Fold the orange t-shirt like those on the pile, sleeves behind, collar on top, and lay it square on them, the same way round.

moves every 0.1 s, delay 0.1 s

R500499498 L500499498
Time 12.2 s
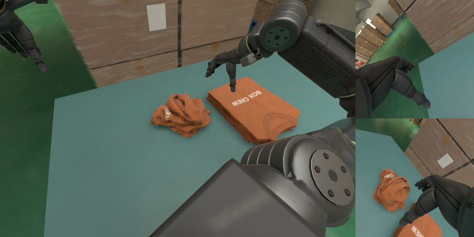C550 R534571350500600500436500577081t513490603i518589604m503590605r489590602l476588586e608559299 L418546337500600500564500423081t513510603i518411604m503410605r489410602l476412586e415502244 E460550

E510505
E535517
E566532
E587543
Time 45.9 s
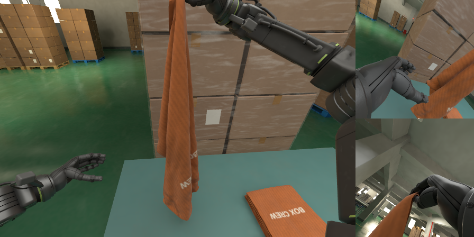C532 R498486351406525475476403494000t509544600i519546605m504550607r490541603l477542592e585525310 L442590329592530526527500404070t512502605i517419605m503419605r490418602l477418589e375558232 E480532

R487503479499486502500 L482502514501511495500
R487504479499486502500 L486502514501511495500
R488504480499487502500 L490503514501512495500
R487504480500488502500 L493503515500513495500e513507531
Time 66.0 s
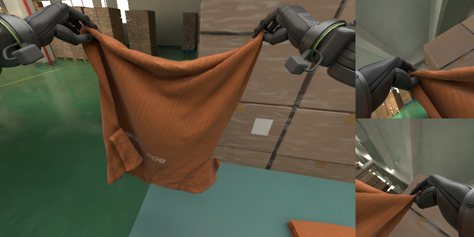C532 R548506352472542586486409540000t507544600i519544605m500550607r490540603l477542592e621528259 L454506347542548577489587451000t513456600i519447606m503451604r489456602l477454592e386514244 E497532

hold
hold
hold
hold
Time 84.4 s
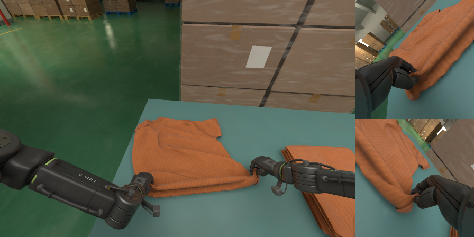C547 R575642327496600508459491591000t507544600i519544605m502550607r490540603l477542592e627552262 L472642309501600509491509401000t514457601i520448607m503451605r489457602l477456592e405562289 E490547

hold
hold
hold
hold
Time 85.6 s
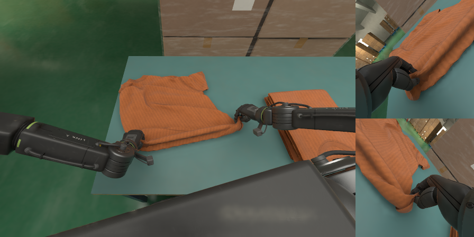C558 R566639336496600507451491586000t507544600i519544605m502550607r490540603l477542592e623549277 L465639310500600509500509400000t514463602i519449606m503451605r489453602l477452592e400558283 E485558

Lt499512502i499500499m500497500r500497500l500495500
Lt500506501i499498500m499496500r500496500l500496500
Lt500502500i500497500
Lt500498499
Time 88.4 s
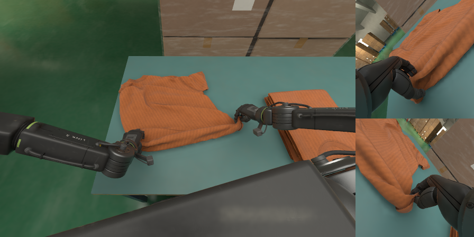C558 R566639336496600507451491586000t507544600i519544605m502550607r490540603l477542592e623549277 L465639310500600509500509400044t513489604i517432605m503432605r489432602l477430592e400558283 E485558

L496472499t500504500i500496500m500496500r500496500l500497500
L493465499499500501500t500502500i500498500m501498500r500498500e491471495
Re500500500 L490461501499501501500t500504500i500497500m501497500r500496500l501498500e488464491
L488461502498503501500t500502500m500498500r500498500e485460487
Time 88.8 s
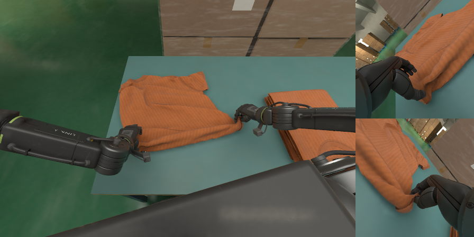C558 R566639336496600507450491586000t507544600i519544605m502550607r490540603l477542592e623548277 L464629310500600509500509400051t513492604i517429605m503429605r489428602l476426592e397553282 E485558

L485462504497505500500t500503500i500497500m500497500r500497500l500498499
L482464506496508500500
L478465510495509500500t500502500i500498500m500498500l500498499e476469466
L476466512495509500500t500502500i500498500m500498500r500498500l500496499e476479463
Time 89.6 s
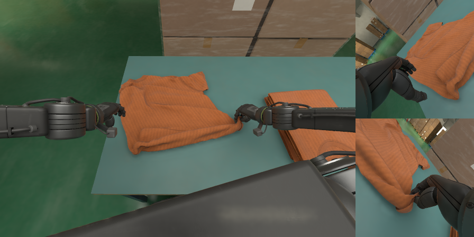C558 R566639336496600507450491586000t507544600i519544605m502550607r490540603l477542592e623549277 L451607315500600500484500401060t512497604i517424605m503424605r489424602l477423591e384533264 E485558

hold
hold
R500499498
hold
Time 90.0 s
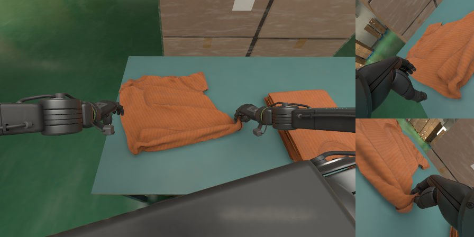C558 R566639336496600507451491586000t507544600i519544605m502550607r490540603l477542592e623549277 L451607316500600499483499402060t512497604i517424605m503424605r489424602l477423591e383533263 E485558

hold
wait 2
L503502502500503500500
L507506504500507500500
L512511507501512500500
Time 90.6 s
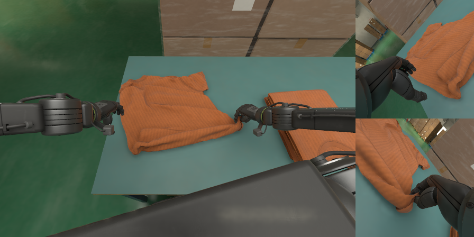C558 R566639336496600507450491586000t507544600i519544605m502550607r490540603l477542592e623549277 L451607316500600499482499402060t512497604i517424605m503424605r489424602l477423591e383533263 E485558

L516515509501516500500
L518518510501518500500
L518519510500519500500t500501500
L516521509500520500500
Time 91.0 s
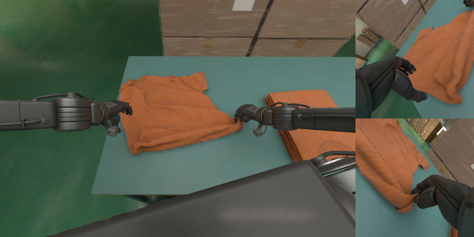C558 R566639336496600507451491586000t507544600i519544605m502550607r490540603l477542592e623549277 L456612319499600500466500406060t512497604i517424605m503424605r489424602l477423591e386535268 E485558

L515522508500520500500
L513523507501519499500e509512514
L511523506501519499500i500499500m500499500e509513513
L509525505501519499500e510515513
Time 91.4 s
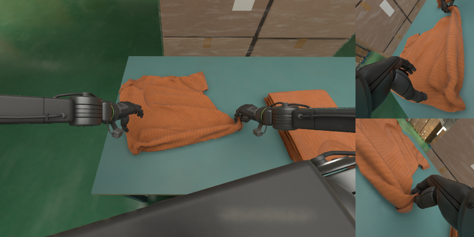C558 R566639336496600507451491586000t507544600i519544605m502550607r490540603l477542592e623549277 L462620323499600500444499417060t512497604i517424605m503424605r489424602l477423591e390538274 E485558

L508525504500518500500e509514512
L506527503500513500500e509519511
L505527502e506523508
Re500502500 L504530501e505526506
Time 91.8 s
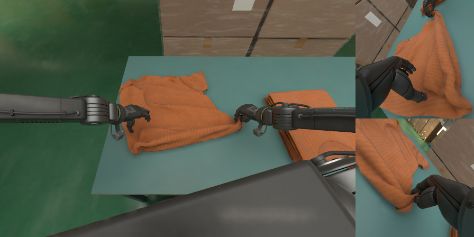C558 R566639336496600507451491586000t507544600i519544605m502550607r490540603l477542592e623548277 L465628324499600500428499431061t512497604i517423605m503423605r489424602l477423591e394543278 E485558

L504530500e504528504
L502527500e504524503
L501521499e503520501
L500512499e501511500
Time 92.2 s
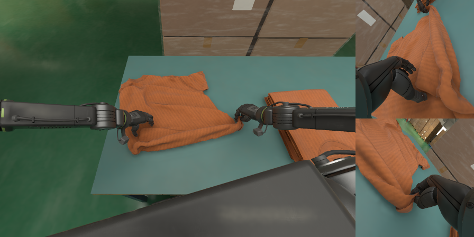C558 R566639336496600507451491586000t507544600i519544605m502550607r490540603l477542592e623548276 L466639325499600500427499432061t512497604i517423605m503423605r489424602l477423591e395551280 E485558

Le501507500
hold
hold
hold
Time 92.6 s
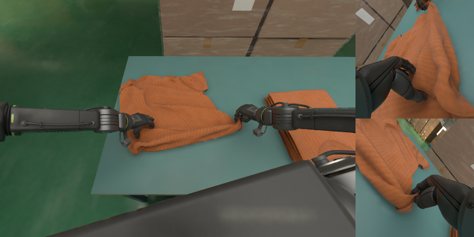C558 R566639336496600507450491586000t507544600i519544605m502550607r490540603l477542592e623549276 L466642325499600500427500432061t512497604i517423605m503423605r489424602l477423591e396555280 E485558

Lt500496500i500503500m500501500r500505500l500504501
Lt501486500i500508501m500504500r500506500l500505501
Lt501477498i500513500m500507500
Lt501479497i500512499m500508499r500505500l499502499
Lt501485497i500511498m500509499r500508500l499505499
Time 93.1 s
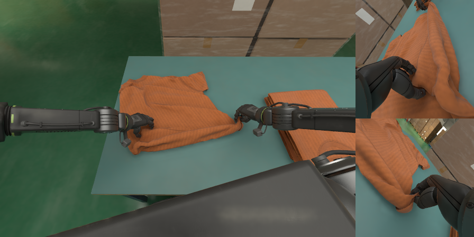C558 R566639336496600507451491586000t507544600i519544605m502550607r490540603l477542592e623549276 L466642325499600500427500432043t513485604i517431606m503427605r489429602l478430593e396555280 E485558

Lt500495499i500507499m500508499r500510500l499509499
Lt500500501i500503500m500505500l500506499
Lt499508502i500497501m500500501r500501500l500499500
Lt499514502i500492501m500497501r500495500l500494500
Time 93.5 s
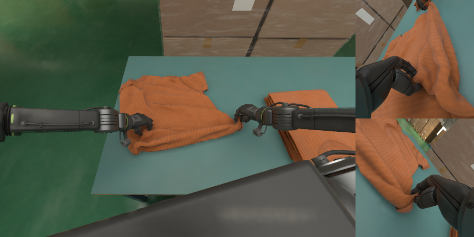C558 R566639336496600507450491586000t507544600i519544605m502550607r490540603l477542592e623549276 L466642325499600500427500432021t514473602i517442604m504437604r489439602l477438592e396555280 E485558

Lt499514502i500492501m500496501r500493500l500493500
hold
Lt500505500
hold
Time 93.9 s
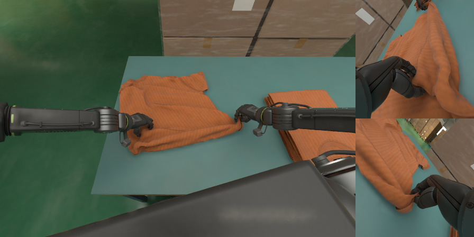C558 R566639336496600507450491586000t507544600i519544605m502550607r490540603l477542592e623549276 L466642325499600500427500432041t512487605i517434605m503433605r489433602l477431592e396555280 E485558

hold
Lt500496500i500502500m500501500r500505500l500505500
Lt501487498i500506499m500503499r500507500l500507500
Lt501479496i500510499m500506499
Lt502479495i500511498m500507499r500504500l500504500
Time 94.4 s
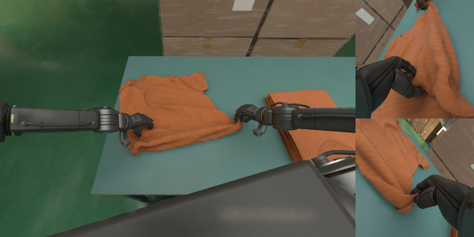C558 R566639336496600507450491586000t507544600i519544605m502550607r490540603l477542592e623549276 L466642325499600500427500432037t513484604i517435605m503434605r489436602l477435592e396555280 E485558

Lt502480494i500512498m500508499r500504500l500504500
Lt501491498i500507499m500506499r500505500l500505500
Li500505499m500505499r500506500l500506500
Lt499502502i500502500m500504500r500506500l500506500
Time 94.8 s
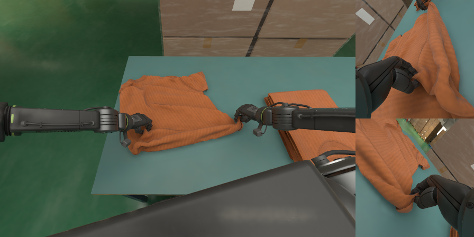C558 R566639336496600507450491586000t507544600i519544605m502550607r490540603l477542592e623549276 L466642325499600500427500432003t515461599i517448603m504443604r489442602l477440592e396555280 E485558

Lt500498500i500504499m500504500r500505500
Ll500503500
Lt501489495i500509498m500505499r500503500l500503500
Lt501486493i499511497m500505499
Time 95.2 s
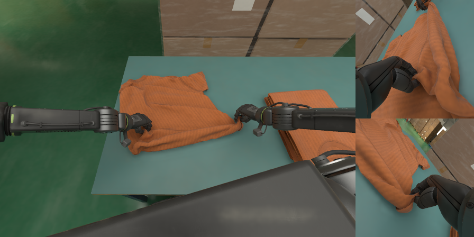C558 R566639336496600507450491586000t507544600i519544605m502550607r490540603l477542592e623549276 L466642325499600500427500432001t514462600i518449603m504448604r489448602l477446592e396555280 E485558

Lt502480489i499514495m500507498r500502500l500502500
Lt503479488i499516493m500507498r500503500l500503500
Lt504479488i500518493
Lt504479487m501507498r500503500l500503500
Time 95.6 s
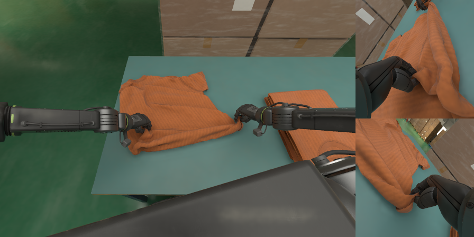C558 R566639336496600507450491586000t507544600i519544605m502550607r490540603l477542592e623549276 L466642325499600500427500432000t513459600i517449604m503452603r489451603l477449592e396555280 E485558

Lt503479487i497519492r500503500
Lt502480487m500506497r500503500l500503500
Li494518492m500506497
Li497520492
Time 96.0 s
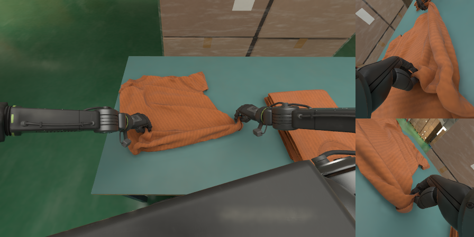C558 R566639336496600507450491586000t507544600i519544605m502550607r490540603l477542592e623549276 L466642325499600500427500432000t513455599i520450605m503454603r489455603l476453592e396555280 E485558

Li499521491
Lt506481488m502506498r500501500
Lt506480487l501501500
Li500522490
Lm500507497
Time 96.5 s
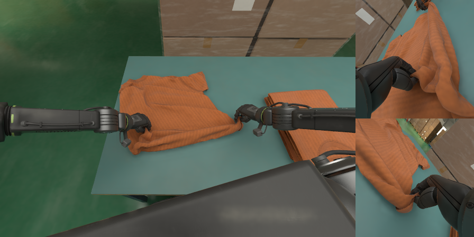C558 R566639336496600507450491586000t507544600i519544605m502550607r490540603l477542592e623549276 L466642325499600500427500432000t513456599i517449606m504455603r489456603l477455592e396555280 E485558

Lt504479486
Lr500501500
Li498523490
L499498498500499500500
L499494498500498499500
L499489497501496499500t504479486l500501500
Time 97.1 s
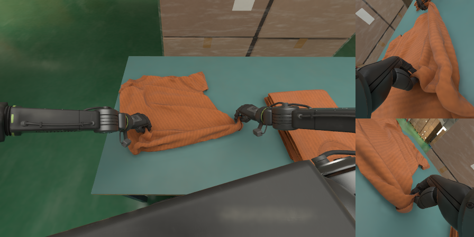C558 R566639336496600507451491586000t507544600i519544605m502550607r490540603l477542592e623549276 L466642325499600500427500432000t513456599i518449606m503455603r489457603l477455592e396555280 E485558

L499483496501494500500
L499480495500492500500e492494493
L499478495500491500500m501507497e495493495
L499478496500491499500
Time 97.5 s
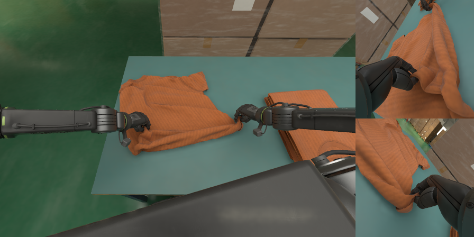C558 R566639336496600507450491586000t507544600i519544605m502550607r490540603l477542592e623549276 L466637324500600500432500427000t513456599i518449606m503455603r489457603l477456592e393554278 E485558

L499478495500492500500
L499480495500492500500t504478486
L499484496500494500500r500501500
L499489497500496500500
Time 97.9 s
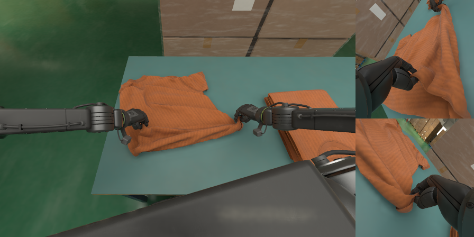C558 R566639336496600507450491586000t507544600i519544605m502550607r490540603l477542592e623549276 L466630323500600500439500420000t513456600i518449606m502456604r489457603l477456592e391552276 E485558

L499494498i498524489m502507496l500501500
hold
Lt504478485m501508496
hold
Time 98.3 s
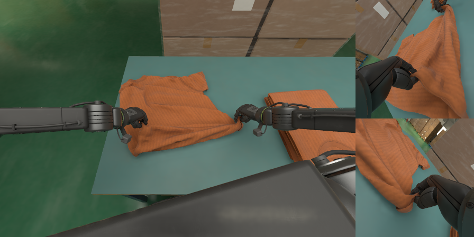C558 R566639336496600507451491586000t507544600i519544605m502550607r490540603l477542592e623549276 L466627322500600500442500418000t513456600i518449606m504455604r489458603l477457592e390551275 E485558

hold
hold
R499491501501500501500 L499495499501497499500
R498482504502499502500 L498489499502495497500
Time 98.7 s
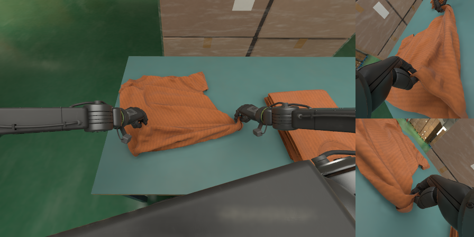C558 R566639336496600507451491586000t507544600i519544605m502550607r490540603l477542592e623549276 L466627322500600500442500418000t513456600i518448606m502456604r489458603l477457592e390551275 E485558

R496470508502498503500 L497481498504491496500
R495461511503497504500 L496475498506489495500
R494455513503497505500 L495471498507487495500
R495453513504497505500 L495469499507487494500e491498487
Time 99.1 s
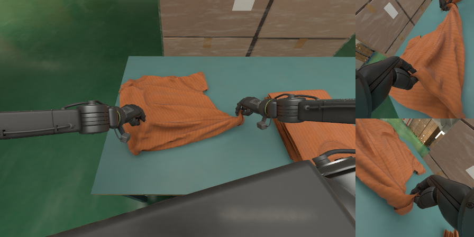C558 R564629340492599510449487585000t507544600i519544605m502550607r490540603l477542592e623543276 L465621322504600505452507413000t513456600i518448606m502456604r489458603l477457592e388552272 E485558

R494453513504497505500 L495468499506487494500
R494454513504496505500 L495467500506487494500
R493454513503496505500 L494466500506487494500
R493454513503497506500 L494466500507487494500
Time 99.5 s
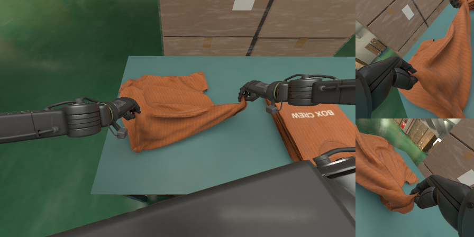C558 R562612345485598514446481582000t507544600i519544605m502550607r490540603l477542592e621530276 L464609323510599514467516407000t513456600i518448606m502456604r489458603l477457592e384550267 E485558

R493454513504497506500 L493465501507488495500
R493453513505497506500 L494464501508489495500
R493453512506497507500e493483497 L493462502509493495500e494488489
R492454512507498508500e498488490 L493461503510497495500
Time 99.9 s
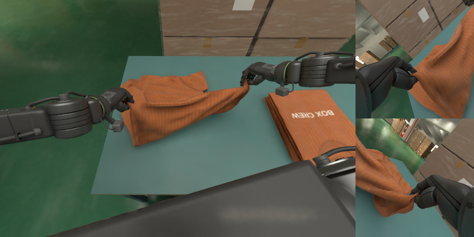C558 R560597350478596517445473579000t507544600i519544605m502550607r490540603l477542592e618519275 L462597324513596524482526405000t513456600i518448606m502456604r489458603l477457592e382549263 E485558

R492454512508499508500e501494489 L491459506511500496500
R492455511509499508500e502498489 L491459508511501496500
R491454512509499508500e502498491 L489456510512501496500
R491455512509499509500e502500493 L489455512512501496500
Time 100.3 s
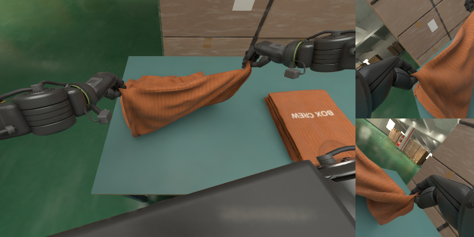C558 R557581354469592526447461575000t507544600i519544605m502550607r490540603l477542592e617515271 L459583327518592536484539409000t513456600i518448606m502456604r489458603l477457592e379545258 E485558

R490455512509499509500e502501494 L488454513512501496500
R490455512509499509500e502503496 L487454514512501496500
R489455511510499508500e502504498 L487453514512501496500
R489455511509499508500e502505500 L487453514512501496500
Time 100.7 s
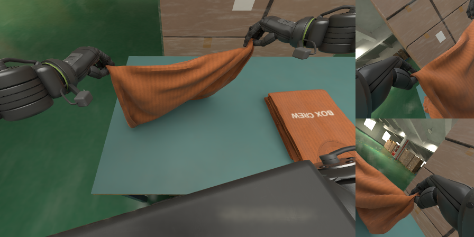C558 R553565359460585534450448570000t507544600i519544605m502550607r490540603l477542592e618515269 L455567332522585548485552416000t513456600i518448606m502456604r489458603l477457592e377541252 E485558

R489455510509499509500e503506501 L487453514512501496500
R489455510509499509500e503507503 L486453513512501496500
R489455509510499509500e503507504 L487453512512501496500
R489455509509499508500 L487454511512501497500
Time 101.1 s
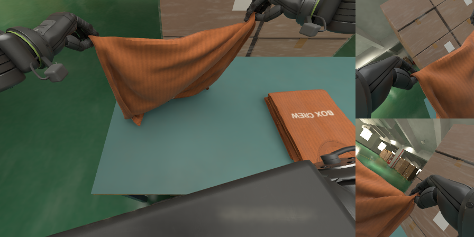C558 R549550364451577542455437563000t507544600i519544605m502550607r490540603l477542592e618516269 L451550338527576559486563424000t513456600i518448606m502456604r489458603l477457592e376538248 E485558

R489455508508499507500 L486454509510500497500
R488455508507499506500 L486455508509500497500
R487455507507499506500 L486455507508501497500
R486454506506499506500 L485455507508501498500
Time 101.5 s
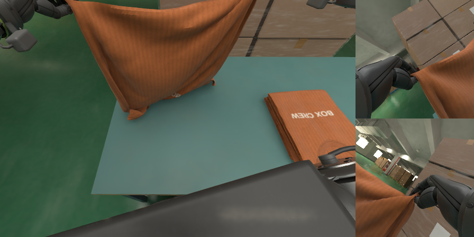C558 R545534367445568548460428556000t507544600i519544605m502550607r490540603l477542592e618515270 L446535342530568567488572432000t513456600i518448606m502456604r489458603l477457592e376535246 E485558

R486454505506499506500 L484454506507501498500
R485454505506499505500 L484454505507500498500e502486496
R484455504506499505500 L484454504507500498500e503485496
R484455504506499505500 L483455504508501498500e503486496
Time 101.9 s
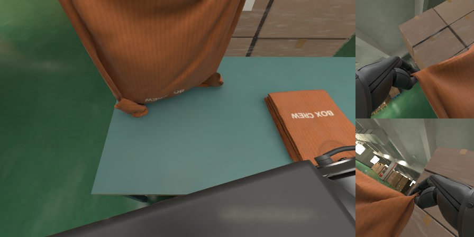C558 R540518370441562552464422551000t507544600i519544605m502550607r490540603l477542592e615511273 L441519345532562572489578438000t513456600i518448606m502456604r489458603l477457592e376531245 E485558

R484455503506500505500 L482455504508501498500
R484455503506500505500 L482456503507501498500
R486462502505500504500 L485462502506500498500
R489470501504499503500 L489470501505500498500
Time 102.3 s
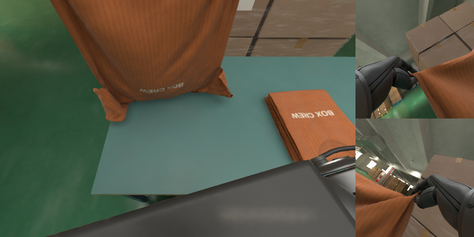C558 R534503372437555555468417546000t507544600i519544605m502550607r490540603l477542592e611507276 L436503347534555576490583445000t513456600i518448606m502456604r489458603l477457592e377526243 E485558

R494482499 L493482500
hold
R500497498501500501500
hold
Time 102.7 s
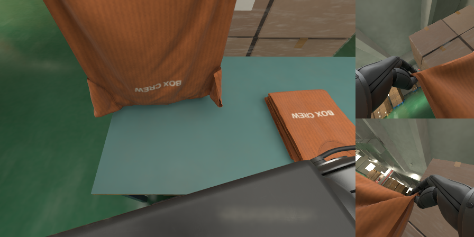C558 R532497372436552556469415543000t507544600i519544605m502550607r490540603l477542592e609504277 L433497347535552578491585448000t513456600i518448606m502456604r489458603l477457592e378524243 E485558

hold
hold
hold
hold
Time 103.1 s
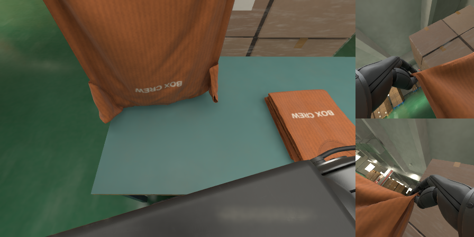C558 R532497372436552556469415543000t507544600i519544605m502550607r490540603l477542592e609505278 L433497347535552578491585448000t513456600i518448606m502456604r489458603l477457592e378524243 E485558

R501499498 L501499498
hold
hold
L501499498
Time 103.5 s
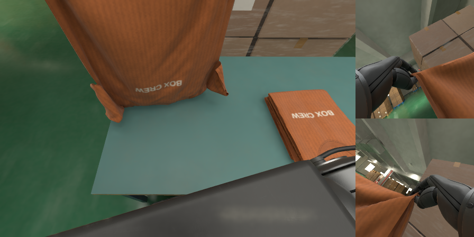C558 R532497372436552556469415543000t507544600i519544605m502550607r490540603l477542592e609505278 L433497347535552578491585448000t513456600i518448606m502456604r489458603l477457592e378524243 E485558

hold
hold
hold
L500499498
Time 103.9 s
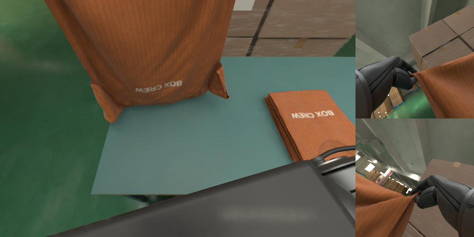C558 R532497372436552556469415543000t507544600i519544605m502550607r490540603l477542592e609505278 L434497347535552578491585448000t513456600i518448606m502456604r489458603l477457592e378524243 E485558

R500497498 L500497498
R500493498e501495502 L500493498e500492500
R500487498e501489502 L500487498e500486500
R500480498e501482502 L500480498e500479500
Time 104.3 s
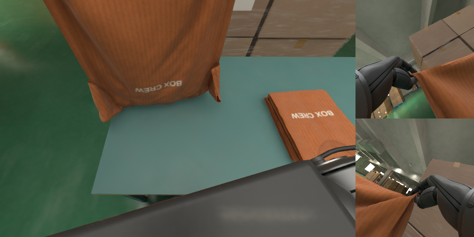C558 R532496372436552556469415543000t507544600i519544605m502550607r490540603l477542592e609505278 L434497347535552578491585448000t513456600i518448606m502456604r489458603l477457592e378525243 E485558

R501474498e499476501 L500475498e501476501
R501468498e497470499 L500469498e501472501
R500468498e497470500 L500469498e501471502
R500469498e498470500 L500469498e501471501
